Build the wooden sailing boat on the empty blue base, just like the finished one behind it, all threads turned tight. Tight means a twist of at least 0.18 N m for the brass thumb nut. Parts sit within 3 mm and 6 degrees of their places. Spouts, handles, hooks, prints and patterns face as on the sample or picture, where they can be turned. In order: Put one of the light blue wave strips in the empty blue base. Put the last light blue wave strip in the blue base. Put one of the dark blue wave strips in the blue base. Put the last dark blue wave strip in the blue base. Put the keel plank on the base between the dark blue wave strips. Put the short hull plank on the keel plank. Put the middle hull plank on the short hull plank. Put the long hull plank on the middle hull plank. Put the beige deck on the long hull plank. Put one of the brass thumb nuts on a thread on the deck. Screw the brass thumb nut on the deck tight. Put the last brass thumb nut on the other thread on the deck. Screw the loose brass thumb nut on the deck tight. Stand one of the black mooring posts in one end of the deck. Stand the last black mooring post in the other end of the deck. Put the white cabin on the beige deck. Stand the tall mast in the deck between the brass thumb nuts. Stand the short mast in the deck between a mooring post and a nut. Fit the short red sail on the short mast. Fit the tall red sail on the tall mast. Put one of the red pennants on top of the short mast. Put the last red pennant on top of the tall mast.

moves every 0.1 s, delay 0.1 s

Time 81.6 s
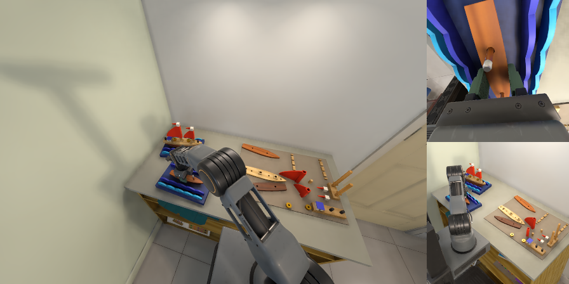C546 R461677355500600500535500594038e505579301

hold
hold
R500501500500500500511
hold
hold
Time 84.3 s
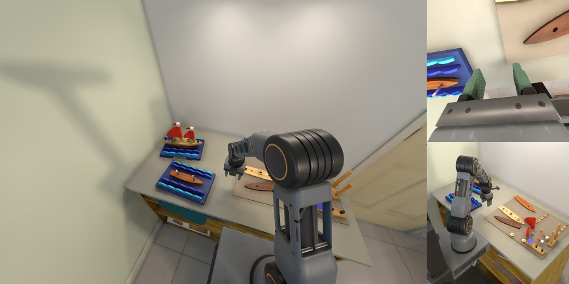C546 R532662349499600500589501454055e543551291

R554509496500542499500
R554509495500542500500
R554510496500541500500
R553513496500540499500
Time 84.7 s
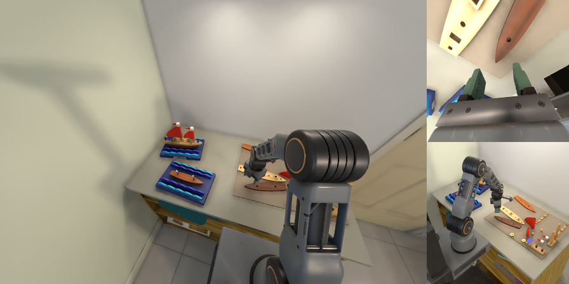C546 R556666347499600500543501410055e553552293

R548517497500537499500
R533523498500525499500
R517526499500513500500
R505518500
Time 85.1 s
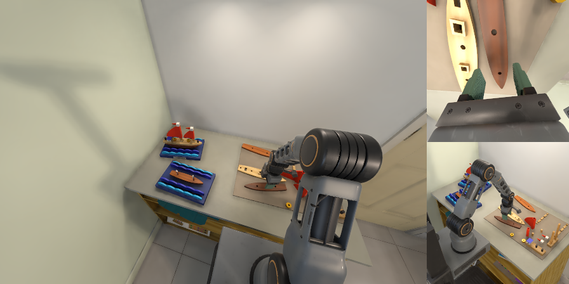C546 R573675345500600500499500400055e561557298

hold
hold
R500500500500500499500
hold
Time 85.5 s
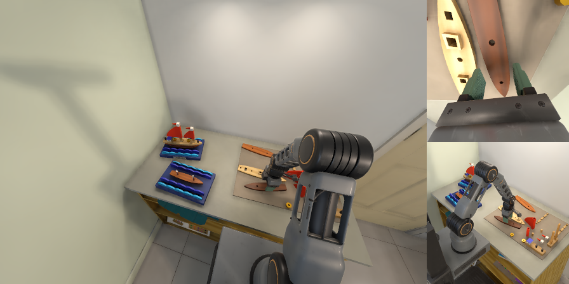C546 R574678345500600500497500400055e562558299

hold
hold
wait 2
R499507501
R499515501
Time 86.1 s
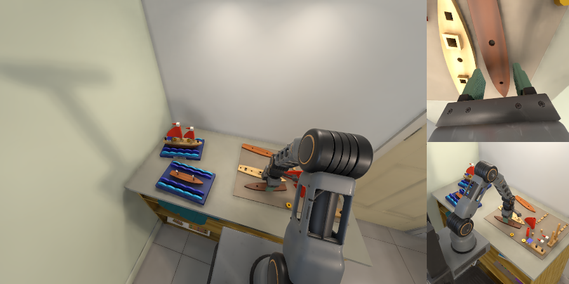C546 R574678345500600500497500400055e562558299

R500518500
R500516500
R500509500
R500503500
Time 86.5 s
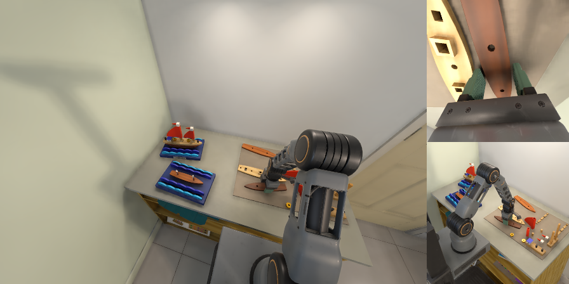C546 R574685346500600500497500400055e563563304

hold
R500500499500500500460
R500500500500500500460
R500500500500500500460
hold
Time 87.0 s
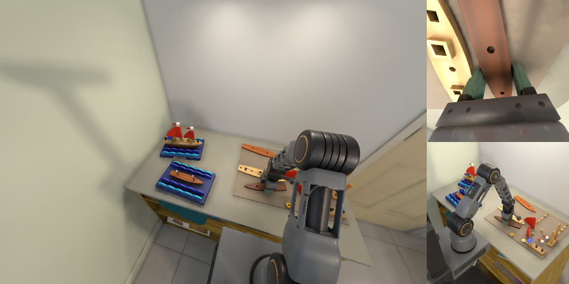C546 R574686346500600500497500400055e563563304

hold
R500499500500500500460
R500499500500500500490
R500500500500500500490
R500500500500500500490
